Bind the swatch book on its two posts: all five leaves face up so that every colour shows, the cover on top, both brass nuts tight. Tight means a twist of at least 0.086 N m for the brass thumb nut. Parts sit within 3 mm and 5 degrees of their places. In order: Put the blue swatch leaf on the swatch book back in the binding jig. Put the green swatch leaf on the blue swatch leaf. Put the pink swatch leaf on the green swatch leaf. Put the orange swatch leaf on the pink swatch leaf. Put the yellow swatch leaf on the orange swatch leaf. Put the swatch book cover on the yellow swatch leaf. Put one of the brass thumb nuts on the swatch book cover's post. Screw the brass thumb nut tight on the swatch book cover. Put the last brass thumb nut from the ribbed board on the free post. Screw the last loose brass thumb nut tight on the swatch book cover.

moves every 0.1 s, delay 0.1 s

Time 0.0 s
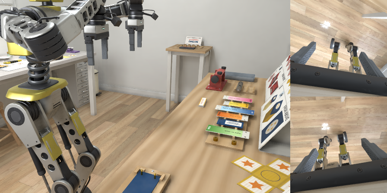C519 R457545482500600500476500403110e436519419 L489543547500600500476500403110e480498618

hold
B500500503
B502500511
B504500523
B506500535
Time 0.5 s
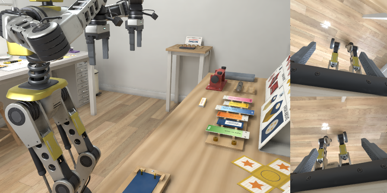C519 R460545484500600500479500402110e441519421 L489542550500600500479500402110e478498620

R501500501 B507500545
L500500501 B508501553
B509501561
B510501568
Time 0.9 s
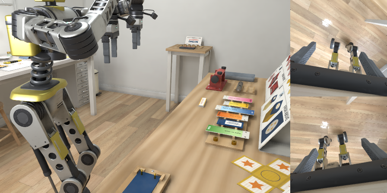C519 R470545495500600500495500400110e461519430 L489542565500600500495500400110e466498633

L500500501 B511500573
B512500575
B512501576
B512501576
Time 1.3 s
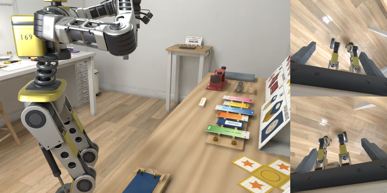C519 R482545514500600500518500402110e488519449 L484542587500600500518500402110e446498647

B512501575
B511501571
B510501565
B509500558
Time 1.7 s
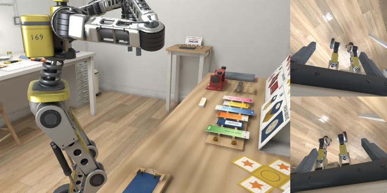C519 R489545534500600500539500408110e509519472 L475543606500600500539500408110e425498656

B508500549
L500500499 B506500540
B504500530
L500500499 B503500519
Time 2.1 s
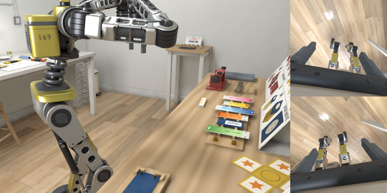C519 R491545546500600500550500414110e519519487 L468543615500600500551500414110e412498659

R500500499
L501500499 B506500496
R500500499 B517500486
B529500478
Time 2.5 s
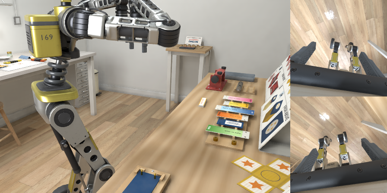C519 R493544547500600500550500413110e521519488 L471542616500600500550500413110e415498661

B540499471
R501501500 B550498464
L502500500 B557498458
B561498455
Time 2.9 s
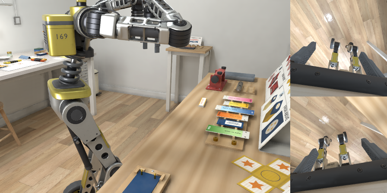C519 R512545548500600500540500408110e534520485 L498542619500600500541500409110e447498669

B563497453
B564497452
L500500499 B562497454
B557498457
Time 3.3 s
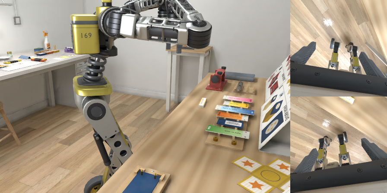C519 R538545545500600500527500404110e550520480 L534543617500600500527500404110e491498674

B550498462
B541499469
B531499477
B520499485
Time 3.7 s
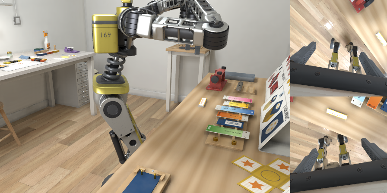C519 R556545541500600500517500401110e561520475 L559543613499600500517500402110e521498674

L498499501 B509500493
hold
hold
hold
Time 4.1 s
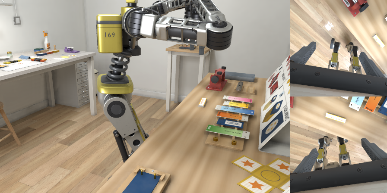C519 R557545540500600500516500401110e562520474 L561542613500600500516500401110e524498674

R501500500
hold
hold
hold
R500502500 L500502500
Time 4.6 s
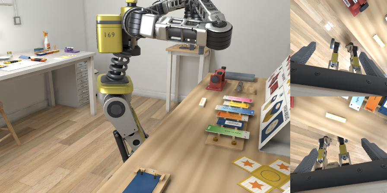C519 R557545540500600500516500401110e562519474 L561542613500600500516500401110e524498674

R500507500e500507500 L500507500e500507500
R500514500e500514500 L500514500e500514500
R500520500e500520500 L500520500e500520500
R500525500e499523499 L500525500e500523500
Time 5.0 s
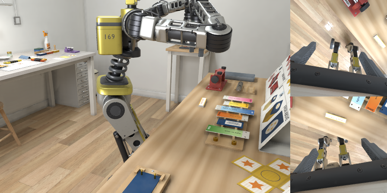C519 R557549540500600500516500401110e562525474 L561547613500600500516500401110e525504674

R500525500e499524499 L500525500e500523500
R500522500e500522500 L500522500e500522500
R500521500e500521500 L500521500e500521500
R500521500e500520500 L500521500e500521500
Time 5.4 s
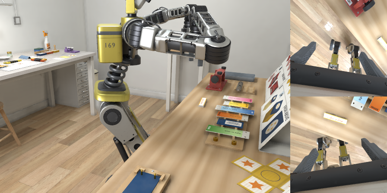C519 R557560540500600500516500401110e562535474 L561558613500600500516500401110e525514674

R500520500e500521500 L500520500e500521500
R500520500e500521500 L500520500e500520500
R500517500e500518500 L500517500e500518500
R500511500e501513501 L500511500e500514499
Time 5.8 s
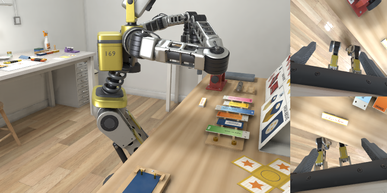C519 R557569540500600500516500401110e562544474 L561567613500600500516500401110e525523674

hold
hold
hold
hold
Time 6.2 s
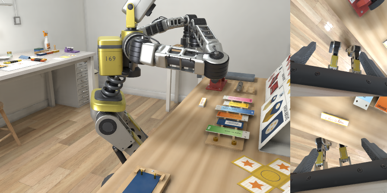C519 R557570540500600500516500401110e562545474 L561568613500600500516500401110e525524674

hold
R506504494500501500460e495497490
R513508489500503500460e491493483
R520512484500508500464e487489477
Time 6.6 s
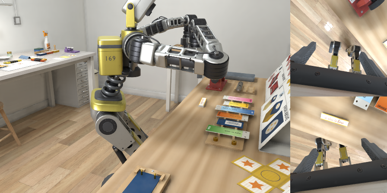C519 R559572538500600500515500401083e560544471 L561568613500600500516500401110e525524674

R525515480500512500500e484490474
R529516477500514500500e484493477
R531517475500516500500e485499481
R531518475500516499500
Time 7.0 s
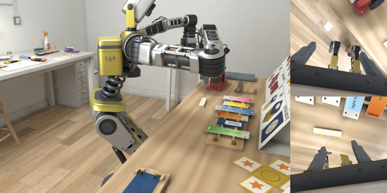C519 R570578530499600500496500400063e553541461 L561568613500600500516500401110e524524674

R530519475500516499500
R530519475500516500500
R529519476500516500500
R526518479500514500500
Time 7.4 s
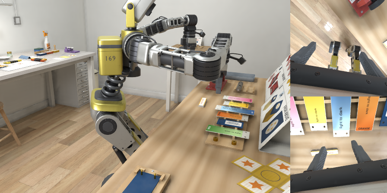C519 R584587518499600500472500404063e549544456 L561568613500600500516500401110e525524674

R522517482500512499500
R515514488499507499500
R507512494
R503507498
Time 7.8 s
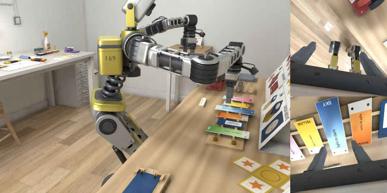C519 R592594512500600500458500409063e548546455 L561568613500600500516500401110e524524674

hold
hold
hold
hold
R505509501
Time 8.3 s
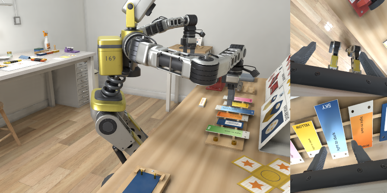C519 R593595511500600499458500409063e548546455 L561568613500600500516500401110e524524674

R510517501501500500500
R509520500
R505517500
R501511500
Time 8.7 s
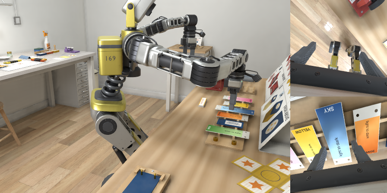C519 R596602512500600500458500409063e549549457 L561568613500600500516500401110e525524674

hold
hold
R500500500500500500488
hold
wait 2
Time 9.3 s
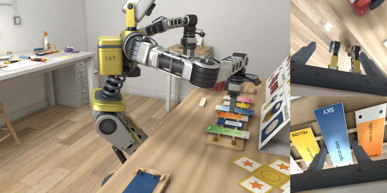C519 R596604512500600500458500409063e549550457 L561568613500600500516500401110e525524674

hold
hold
R500499500
R500493500500500500494
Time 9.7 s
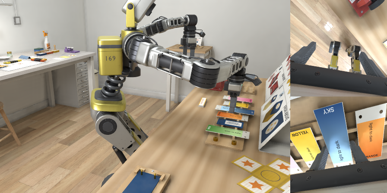C519 R596603512500600500458500409055e549550457 L561568613500600500516500401110e525524674

R500487500
R500484500
R500485500
R500491500
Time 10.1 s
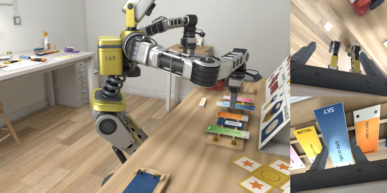C519 R596597512500600500458500409055e549548457 L561568613500600500516500401110e525524674

hold
R500500500
hold
R499499499
R495497492500501500500
R489494483500503500500
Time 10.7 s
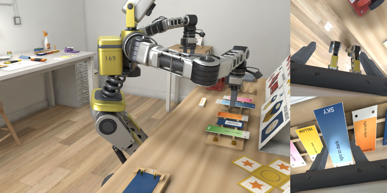C519 R595596510500600500458500409055e548547456 L561569613500600500516500401110e525524674

R483492472500508500500
R479490465500512500500
R475490459500514501500
R472492456500515501500
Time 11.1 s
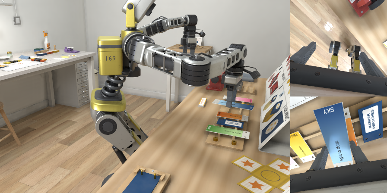C519 R586592496500600500444500417055e535544445 L561568613500600500516500401110e524524674

R472494455500516500500
R471496454499516500500
R471497454499516501500
R472498455500516501500
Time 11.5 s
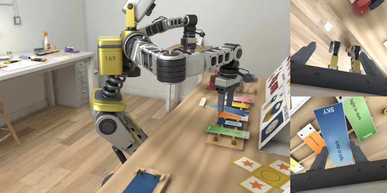C519 R573590475500600500425500433055e513539435 L561568613500600500516500401110e524524674

R472499454500516500500e452490492
R471500454500516500500
R472500454500516500500
R472501454500516501500
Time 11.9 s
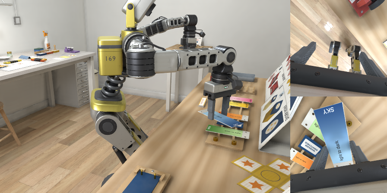C519 R561590455500600500411500454055e492534433 L561568613500600500516500401110e524524674

R472500454500516500500
R471500454499516500500
R471500454499516500500e470497507
R472500454500516500500
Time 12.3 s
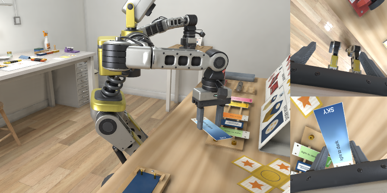C519 R548590435500600500403500477055e476531436 L561568613500600500516500401110e525524674

R472500454500516500500
R471500454500516501500
R472500454499516501500
R472500454499516500500
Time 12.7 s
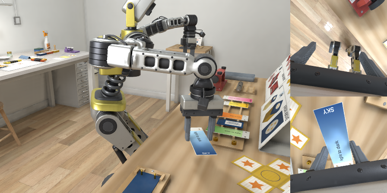C519 R536590414500600501400500501055e469529439 L561569613500600500516500401110e525524674

R471500454499516500500e493502503
R471500454500516500500e499504500
R472500455500516500500e502503499
R473501456499515500500e506502497
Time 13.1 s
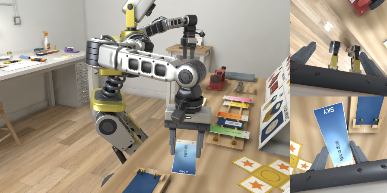C519 R523590394500600501403500526055e467530439 L561568613500600500516500401110e524524674

R476502460499514501500e510503496
R480504466499512501500
R486506477499507500500
R493507487
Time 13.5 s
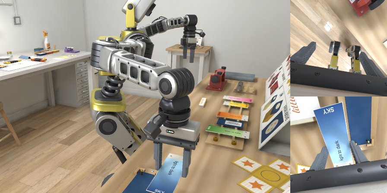C519 R514591379500600500409500542055e472532437 L561568613500600500516500401110e524524674

R498505494500500500500
R500502498
hold
hold
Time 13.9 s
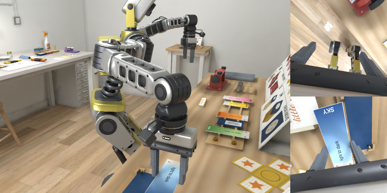C519 R514593378500600500409500542055e473532437 L561568613500600500516500401110e524524674

R492501501
R483502503
R475503504
R471505505
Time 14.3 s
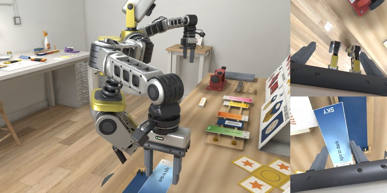C519 R507593379500600500409500542055e468532439 L561568613500600500516500401110e524524674

R471507505
R474509505
R484511503e489507505
R493511501
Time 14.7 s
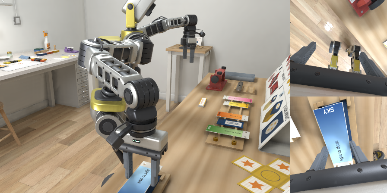C519 R496597381500600500409500542055e460533442 L561568613500600500516500401110e525524674

R498508500
R499504500
hold
hold
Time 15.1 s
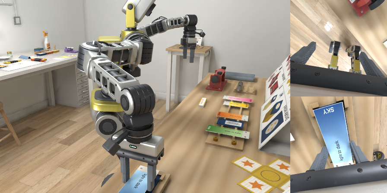C519 R496600381500600500409500542055e460534442 L561568613500600500516500401110e524524674

R501500500499500500500
R500501500
R499502500
R500504500
R500508500
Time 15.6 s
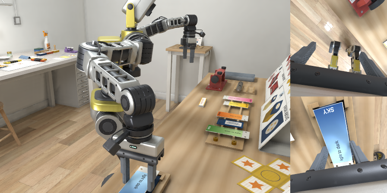C519 R496600381500600499409500542055e460534443 L561568613500600500516500401110e524524674

R500510500
R500507499
R500503500500500500514
R500501500500500500508
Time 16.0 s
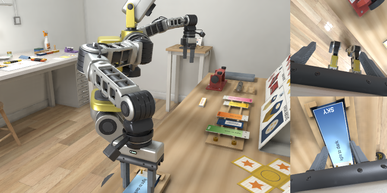C519 R496604380500600499409500542055e460535442 L561568613500600500516500401110e524524674

hold
hold
hold
hold
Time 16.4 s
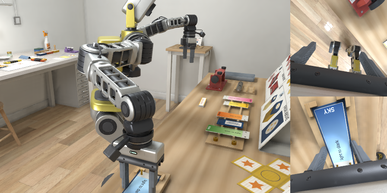C519 R496604381500600499409500542063e460535442 L561568613500600500516500401110e524524674

hold
hold
R500490500500502500500
R502479502500504501500
R510473510500510500500
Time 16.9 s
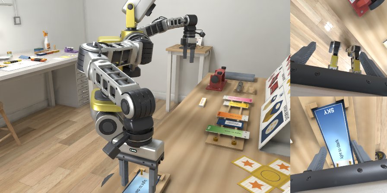C519 R496599381499600499411500545063e460533443 L561568613500600500516500401110e525524674

R520473519500515500500
R530479528500518500500e496488504
R537488534500520500500e499492502
R539495536500521500500e502494500
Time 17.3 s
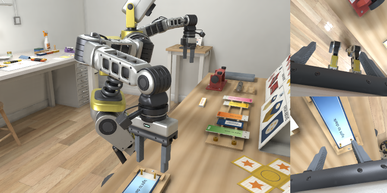C519 R508590392499600499425500567063e458527444 L561569613500600500516500401110e525524674

R540498537500521499500e505495498
R540500537501521499500e510496495
R540500538501521500500e514497493
R541500537501521500500
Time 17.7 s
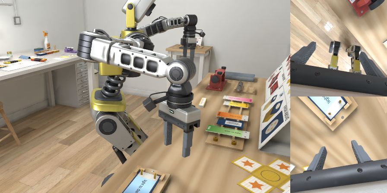C519 R526590409499600499450500587063e463525442 L561568613500600500516500401110e525524674

R540500537500522499500
R540500537500522499500
R540500537501521500500
R540501537501521500500e531507489
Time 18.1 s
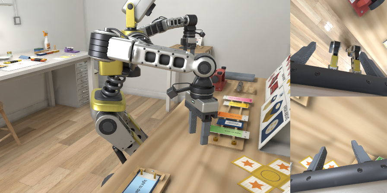C519 R543590425499600500480500598063e473525438 L561568613500600500516500401110e525524674

R540501538500521499500e532510490
R540500537500521499500e536511491
R540500537500521500500e540514492
R540501537500521500500
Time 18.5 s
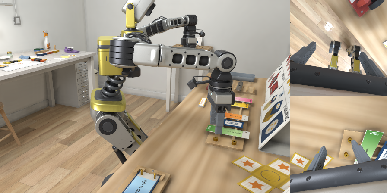C519 R561590442500600500512500599063e490530434 L561568613500600500516500401110e525524674

R539503536500521500500
R534507531500519499500
R527511526500516499500
R517514516500510500500
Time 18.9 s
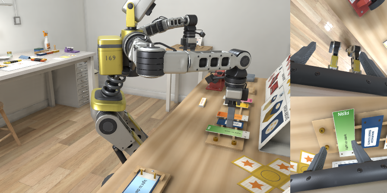C519 R576593456500600500539501592063e507536434 L561569613500600500516500401110e525524674

R507515506501504500500
R502509501
R500503500
hold
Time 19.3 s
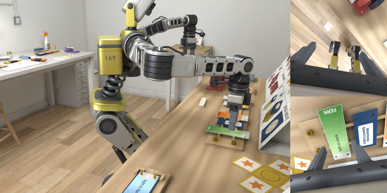C519 R578597458500600500542500591063e510537435 L561568613500600500516500401110e524524674

hold
R496506501
R494513502500499500500
R496515502
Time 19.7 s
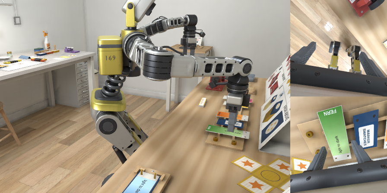C519 R576600458500600500542500591063e509537434 L561568613500600500516500401110e524524674

R498513501
R499508501
R500503500
hold
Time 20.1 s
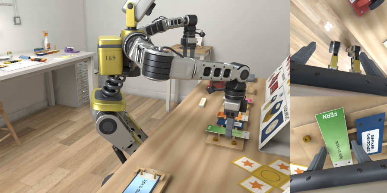C519 R576603458500600500541500591063e509537434 L561568613500600500516500401110e524524674

hold
R500500500500500500488
hold
hold
hold
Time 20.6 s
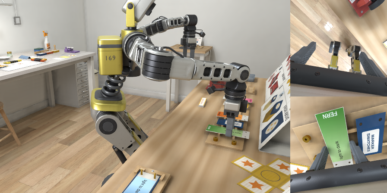C519 R576603458500600500541500591055e509537434 L561568613500600500516500401110e524524674

R500499500
R500494500499500500493
R500487500500500500504
R500484500
R500485500500500500500
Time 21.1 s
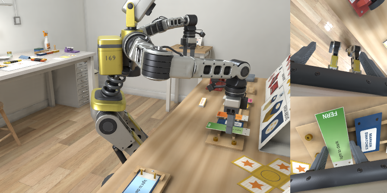C519 R576599458500600500541500591055e508537434 L561568613500600500516500401110e525524674

R500491500
hold
hold
hold
hold
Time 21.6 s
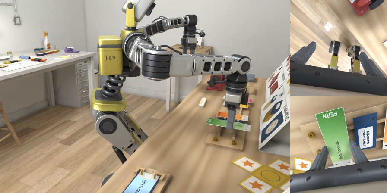C519 R576596458500600500541500591055e508537434 L561568613500600500516500401110e525524674

hold
R493496494500498500500
R485492486500495500500
R477489478500490500500
R472489474500485500500
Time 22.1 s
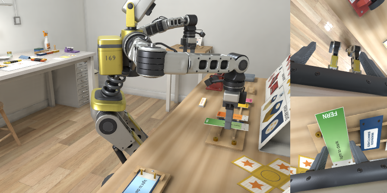C519 R570593453500600500534500594055e501533434 L561568613500600500516500401110e524524674

R469491471500482500500e462488501
R468493470500482500500
R468495469500482500500
R467496469500482501500
